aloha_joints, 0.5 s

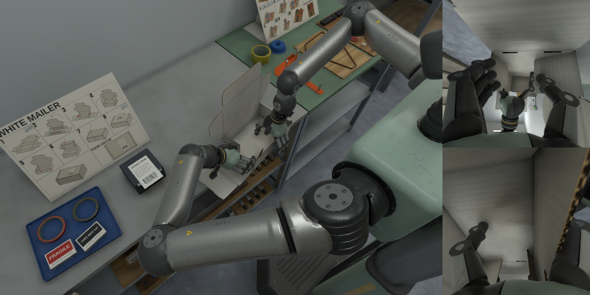R joints 94 19 -117 109 -59 -9 -8, 449 -45 13, 8 8 -99, -99 -9 -9, 101, tips 0 -60 145, 23 59 147, 0 58 146, -23 58 147. L joints 65 59 -87 111 -44 13 -44, 448 103 57, -2 -71 -70, 100 -3 0, 70, tips 0 45 145, 23 -43 147, 0 -43 147, -23 -36 147. Torso joints 745. Base. Camera 59 516 961, 43 -35 -83, -65 -76 -2
[1.131, 1.028, -1.519, 1.944, -0.764, 0.222, -0.762, 0.55, 0.000, 0.045, 0.145, 0.023, -0.043, 0.147, 0.000, -0.043, 0.147, -0.023, -0.036, 0.147, 1.634, 0.330, -2.048, 1.904, -1.036, -0.166, -0.139, 0.80, 0.000, -0.060, 0.145, 0.023, 0.059, 0.147, 0.000, 0.058, 0.146, -0.023, 0.058, 0.147, 0.745, 0.000, 0.000, 0.000]

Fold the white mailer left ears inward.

[1.011, 1.411, -1.498, 2.212, -0.624, 0.162, -0.713, 0.56, 0.000, 0.045, 0.145, 0.023, -0.044, 0.147, 0.000, -0.043, 0.146, -0.023, -0.044, 0.147, 1.599, 0.305, -2.058, 1.796, -1.044, -0.038, -0.196, 0.66, 0.000, -0.034, 0.147, 0.023, 0.057, 0.147, 0.000, 0.058, 0.146, -0.023, 0.058, 0.147, 0.744, 0.000, 0.000, 0.000]
